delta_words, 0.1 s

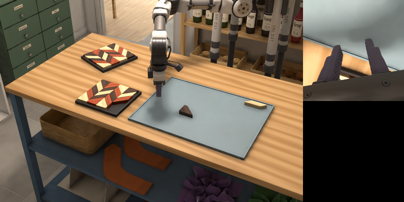R 11 934 1441, -2 99 11, 4 11 -99, 38. Base. Camera 1009, -1 56 83, 100 2 0

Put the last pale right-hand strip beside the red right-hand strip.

R right 63 near 4 tipnear 1 cw 5
